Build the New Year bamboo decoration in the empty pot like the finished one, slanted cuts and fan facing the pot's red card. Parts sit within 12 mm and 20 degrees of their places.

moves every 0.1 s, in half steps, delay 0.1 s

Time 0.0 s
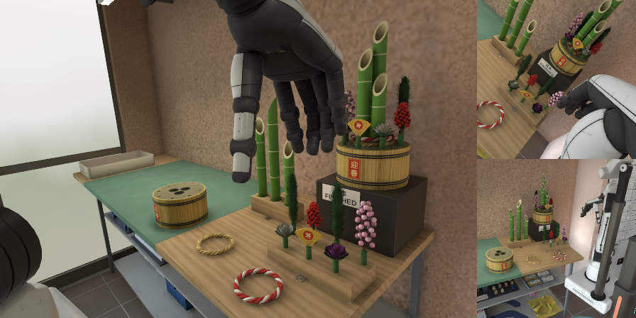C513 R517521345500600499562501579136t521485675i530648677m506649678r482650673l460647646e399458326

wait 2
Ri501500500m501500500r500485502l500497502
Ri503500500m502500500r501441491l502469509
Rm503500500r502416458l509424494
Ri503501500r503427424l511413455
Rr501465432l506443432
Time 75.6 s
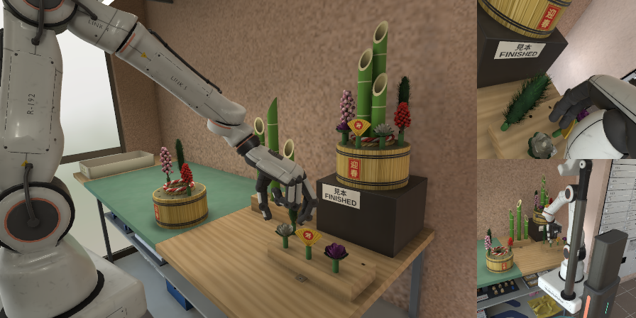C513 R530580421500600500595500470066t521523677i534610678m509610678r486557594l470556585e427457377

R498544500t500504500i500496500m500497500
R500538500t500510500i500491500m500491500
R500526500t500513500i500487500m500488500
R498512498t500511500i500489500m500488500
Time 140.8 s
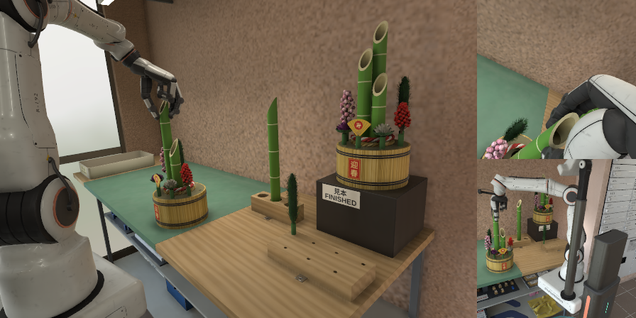C513 R438515505501600504589498545025t522544676i534591678m508590677r486561579l469560572e411456380

hold
hold
hold
R502504498
R504514497
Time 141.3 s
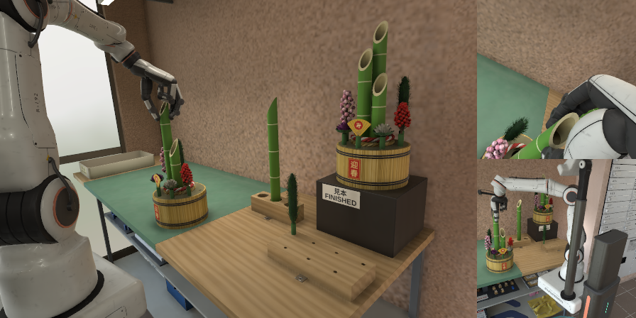C513 R438515505501600504589497545025t522544676i534591678m508590677r486561579l469560572e411456380

R504528497
R501538496
R501542496
R501544496
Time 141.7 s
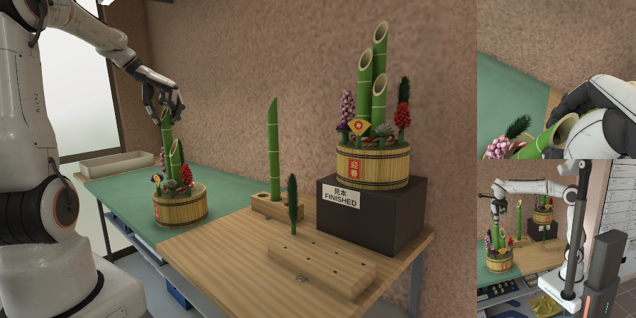C513 R438521505501600503589498546025t522544676i534591678m508590677r486561579l469560572e411456380

R502544498
R502542498
R501528496
R501514496
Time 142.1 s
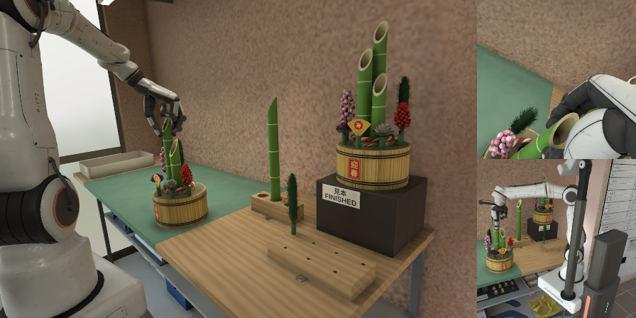C513 R438531505501600503589498546025t522544676i534591678m508590677r486561579l469560572e411456380

R500502498
R500500498
hold
hold
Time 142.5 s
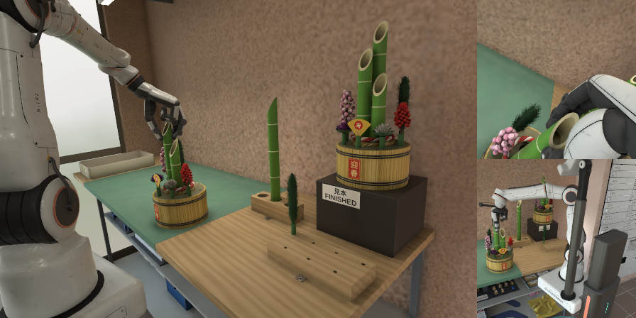C513 R438533505501600504589497546025t522544676i534591678m508590677r486561579l469560572e411456381

Rt501521493i498488496m500490496
Rt500501500i500499500m500499500
Rt500499500i500501500m500501500
Rt500499500i500502500m500502500
Rt500499500i500502500m500502500
Rt500498500i500502500m500503500
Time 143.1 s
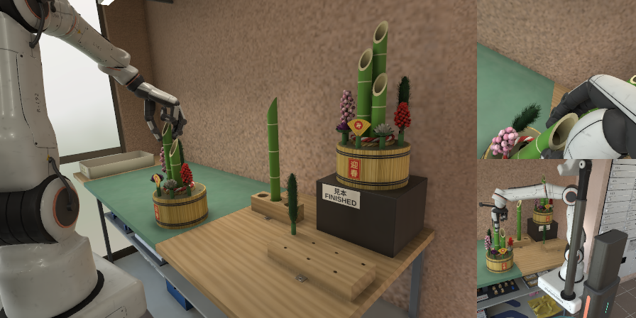C513 R438533505501600504589497546030t521542676i534593678m508592678r486561579l469560572e411456381

Rt500490500i499509500m500509500r500498505l501498504
Rt500490500l500498504
Rt500493500i500505500m500505500r500497510l501497508
Ri500499500l501499504
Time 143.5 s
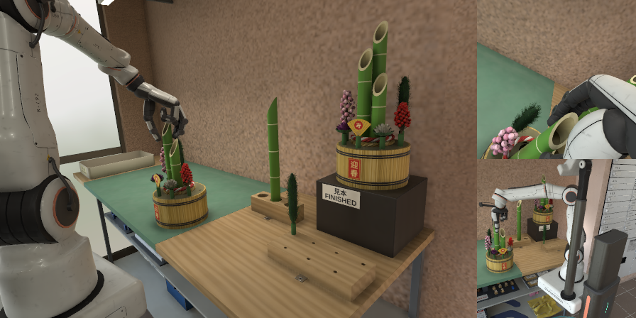C513 R438533505501600504589497546045t521534676i533601678m508600678r486559583l469558575e411456381

R502488498r500500505
R502468498i500499500m501500500r500500503l500500502
R502448498r500500503
R501440496l500500502
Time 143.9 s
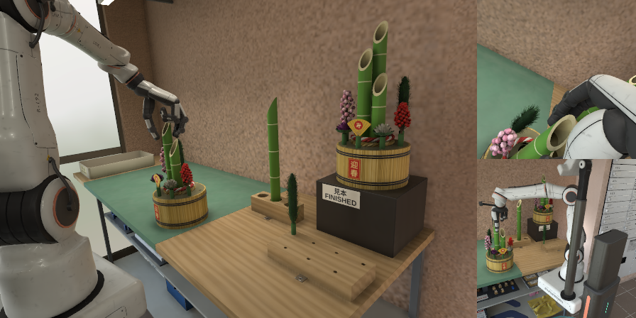C513 R438530505501600504589497546047t521532676i533600678m509601678r486558590l469557580e411456380

R501438496r500499502l501500502
R500434498l501500502
R502436498
R504438497500502500500r500500501l500499502
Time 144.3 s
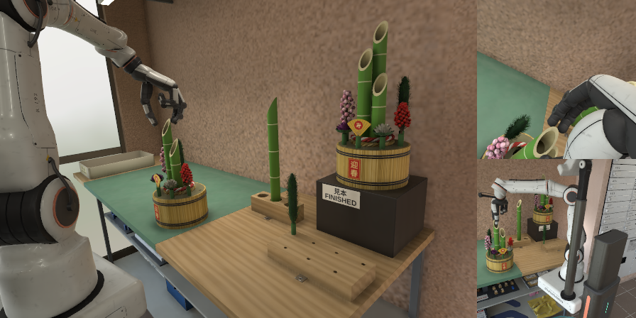C513 R438517505501600504589497545048t521532676i534600678m509601678r486557593l470557582e411456379

R522442497t500497500i500504500m500504500
R546448495500504500500
R572452492498506502500i500503500
R591460489498510502500
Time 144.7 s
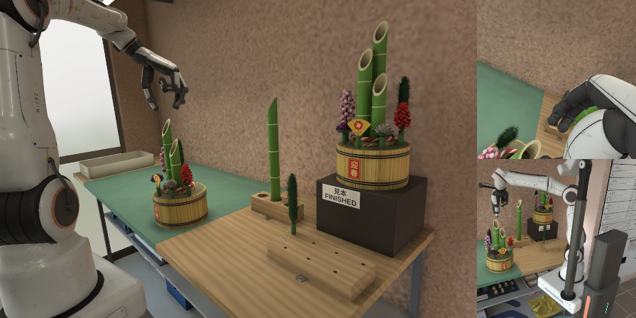C513 R443505504501600504590497544052t521530676i534603678m509604678r486557594l469556584e412456381

R601468489500510500500
R607474488500512498500
R605480489500512498500
R608484490500512498500
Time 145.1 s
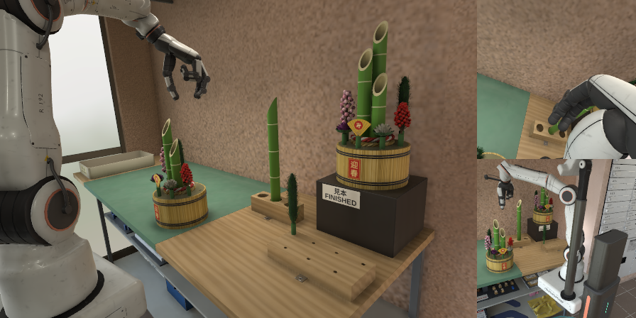C513 R464498502500600503593499537054t521529676i534604678m509605678r486557594l469556584e415457385

R612486490498512498500
R611488488498512498500
R609492488500514498500
R609492488500514498500
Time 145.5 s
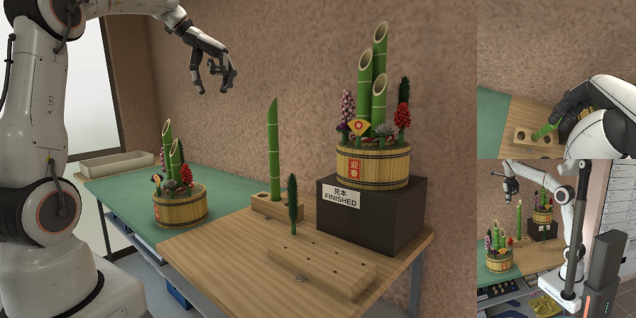C513 R487495500500600501596500529054t521529676i534604678m509605678r486557594l469556584e421459392

R607494488500512498500
R607496488500512498500l501500500
R605500489500510498500
R603502489500510498500
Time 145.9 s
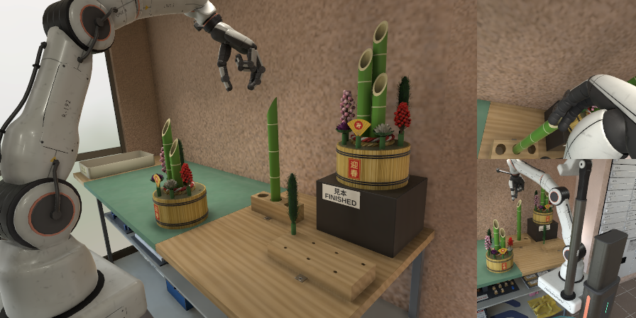C513 R511494497500600500598500519054t521529676i534604678m509605678r486557594l469556584e431465401

R590504491500508498500
R574508491500506498500
R547512493502504498500
R521516495
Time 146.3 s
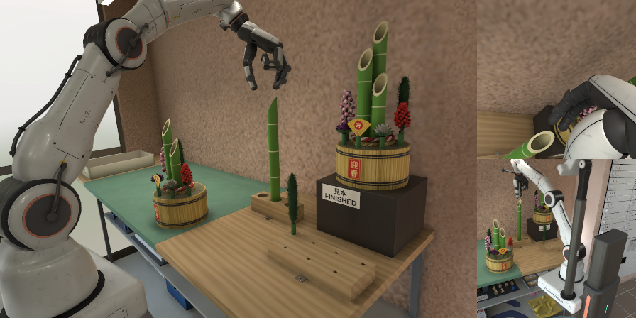C513 R530495496499600499599501514054t521529676i534604678m509605678r486557594l470556584e443473410

R504514497
R500508500
hold
R498496498500500500500
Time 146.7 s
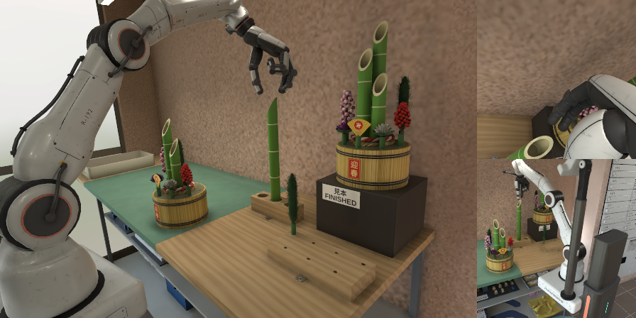C513 R533498495500600500599500513054t521529676i534604678m509605678r486557594l470556584e443473409

hold
R499498496
hold
R500500498
R500508498
